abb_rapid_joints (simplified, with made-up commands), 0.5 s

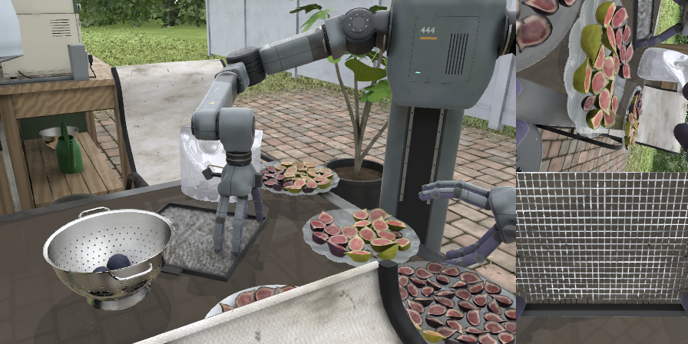R joints 30 71 -40 88 -106 81 12, 563 -452 21, 1 0 -100, -100 3 -1, 151, tips 22 -88 176, 22 87 176, -22 87 176, -22 -87 176. L joints 55 52 -86 88 -37 56 -103, 539 2 87, -19 -88 -43, -10 -42 90, 145, tips 22 82 176, 22 -82 176, -22 -82 176, -22 82 176. Torso joints 570. Camera 1460 -146 547, -89 -26 -37, -28 96 0
T_ROB_R: MoveAbsJ [30.3,71.3,-40.1,87.9,-105.9,81.1,11.6], v10, fine, tool0;
T_ROB_R: g_MoveTo 151.3;
T_ROB_R: Set_thumb [22.1,-87.8,175.9];
T_ROB_R: Set_index [22.1,87.0,175.8];
T_ROB_R: Set_middle [-22.1,87.5,175.8];
T_ROB_R: Set_ring [-22.1,-86.9,175.9];
T_ROB_L: MoveAbsJ [54.8,51.9,-85.8,88.2,-37.4,55.7,-103.0], v10, fine, tool0;
T_ROB_L: g_MoveTo 145.0;
T_ROB_L: Set_thumb [22.1,82.0,175.8];
T_ROB_L: Set_index [22.1,-82.2,175.7];
T_ROB_L: Set_middle [-22.1,-81.8,175.9];
T_ROB_L: Set_ring [-22.1,81.6,175.9];
Set_torso [569.9];

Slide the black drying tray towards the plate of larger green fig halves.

T_ROB_R: MoveAbsJ [31.4,69.1,-40.8,90.3,-107.7,82.8,14.9], v80, fine, tool0;
T_ROB_R: Set_thumb [22.1,-87.7,176.1];
T_ROB_R: Set_index [22.1,88.1,175.3];
T_ROB_R: Set_middle [-22.1,88.1,175.1];
T_ROB_R: Set_ring [-22.1,-87.0,175.8];
T_ROB_L: MoveAbsJ [54.1,51.6,-85.9,87.5,-37.1,55.7,-103.9], v20, fine, tool0;
T_ROB_L: g_MoveTo 151.2;
T_ROB_L: Set_thumb [22.1,82.3,176.0];
T_ROB_L: Set_index [22.1,-92.0,171.9];
T_ROB_L: Set_middle [-22.1,-98.4,169.5];
T_ROB_L: Set_ring [-22.1,81.9,176.5];
